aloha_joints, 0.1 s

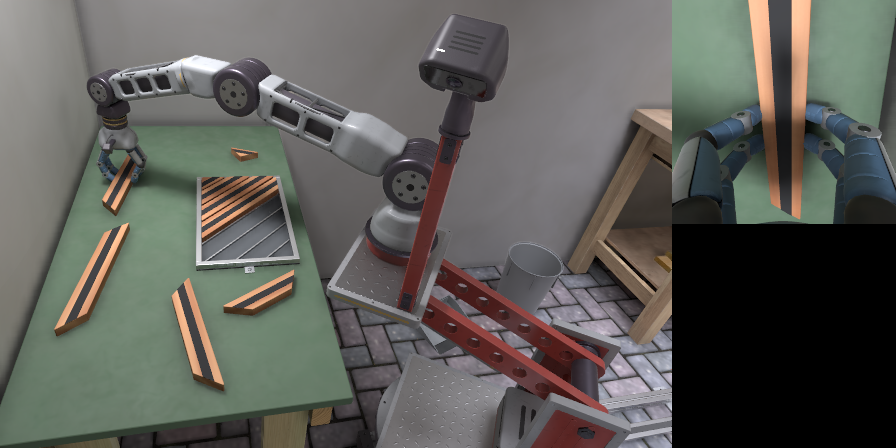R joints -4 70 38 0 71 -22, 1076 50 24, 0 0 -100, 90 44 0, 39, tips 18 -28 146, 18 27 146, -18 27 146, -18 -28 146. Torso joints 374. Base. Camera 169 926 767, 24 -77 -59, -92 -37 11
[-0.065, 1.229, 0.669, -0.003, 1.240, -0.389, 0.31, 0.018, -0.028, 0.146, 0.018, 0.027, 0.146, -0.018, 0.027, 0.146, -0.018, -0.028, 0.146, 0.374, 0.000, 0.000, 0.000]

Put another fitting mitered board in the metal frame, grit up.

[-0.066, 1.194, 0.676, -0.002, 1.267, -0.388, 0.19, 0.018, -0.006, 0.138, 0.018, -0.005, 0.133, -0.018, -0.005, 0.133, -0.018, 0.003, 0.134, 0.374, 0.000, 0.000, 0.000]
